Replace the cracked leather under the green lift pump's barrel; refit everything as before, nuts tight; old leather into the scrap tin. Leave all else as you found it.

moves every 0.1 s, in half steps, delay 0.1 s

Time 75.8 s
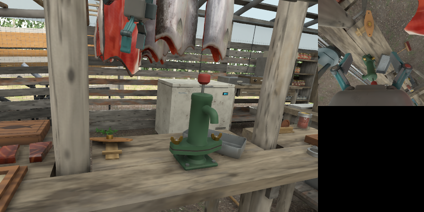C513 R481493394488597519525484595096e493446360

hold
B500498501
B500492504
B500483508
B500474511
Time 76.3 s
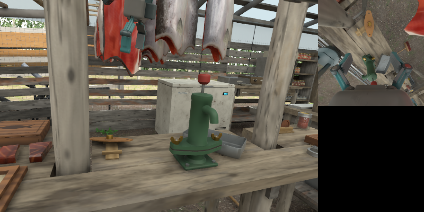C513 R481493394488597519525484596096e494446361

B500466515
B499459519
B498452522
B497445524
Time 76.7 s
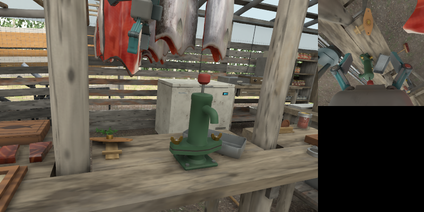C513 R486493396488597519520484597096e499446363

B496440527
B495436529
B493433530
B491430531
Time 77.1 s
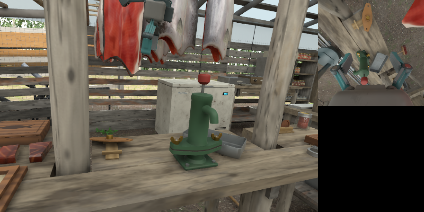C513 R494493399486597517512484598096e509446366

B490429532
B488429533
B486431532
B485433531
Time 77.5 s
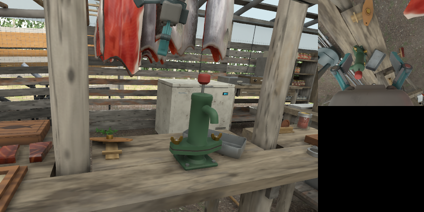C513 R504493400484597516503484599096e522446369

B484436529
B483440528
B484445526
B485452523
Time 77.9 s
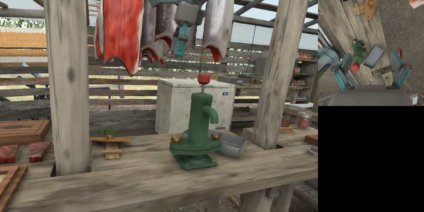C513 R514493398483597515494484599096e534446370

B485459520
B487465516
B490472513
B493481509
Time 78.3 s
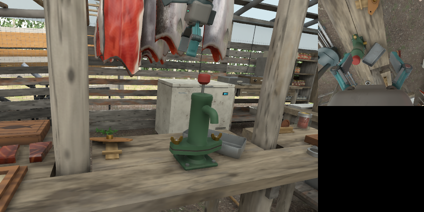C513 R521493397482597514489484598096e543446370

B496489506
hold
hold
hold
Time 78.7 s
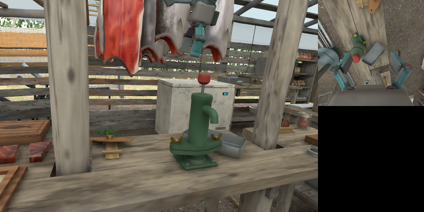C513 R522493397482597513487484598096e546446370

hold
hold
R491508491500490497500
R480520480501478494500
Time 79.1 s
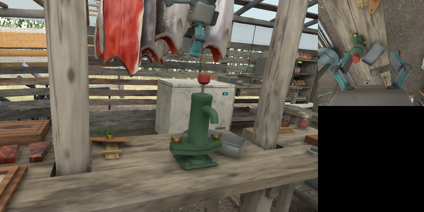C513 R522493397482597513487484598096e546446370

R466534463502462489500
R459544453501450484460
R460552445499440481460
R468554442499434481460
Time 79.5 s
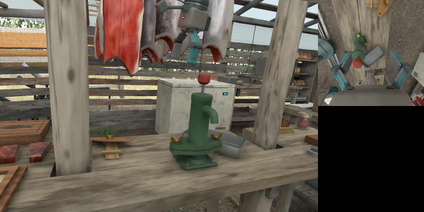C513 R516499390486599510463485592095e540450367

R476558443502432486460
R483558443504430492460
R487558445505430494473
R488558447506428495500
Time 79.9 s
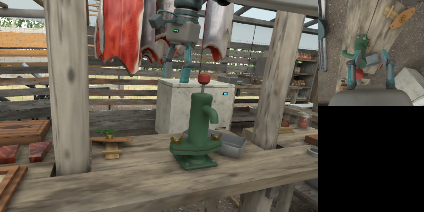C513 R512509380491599507428489569046e533458360

R489560448505428494500
R492558451505428494500
R497558458501428492500
R500558466500428490500
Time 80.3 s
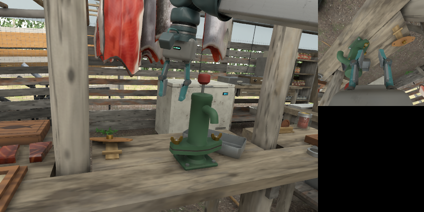C513 R510519371492599506406490531040e532468351

R502558476496428488500
R507558482495430486500
R507560490495436489500
R507560492496446491500
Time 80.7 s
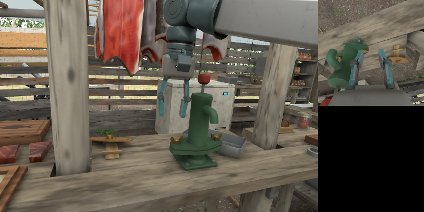C513 R511530367497600502401498489040e530476348

R504558495496464495500
R503548498
R502530499500494500500
R502514499500498500500
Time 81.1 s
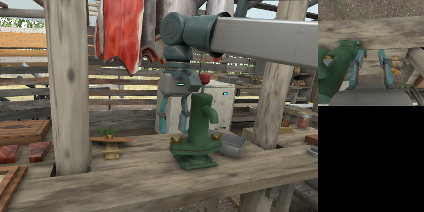C513 R512540366500600500405500469040e529485349

R500502500
hold
hold
hold
R506508515
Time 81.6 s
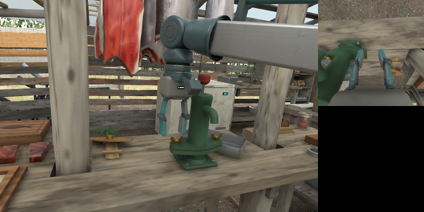C513 R512540366500600500405500468040e529487349

R514516532
R517530544
R517540544
R514548529
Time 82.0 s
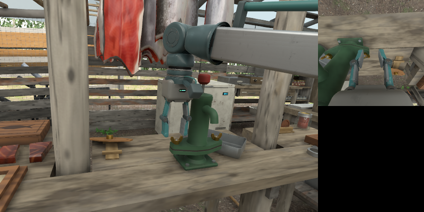C513 R514544372500600500405500468040e530489353

R507548517
R507534512
R509518519
R506504525
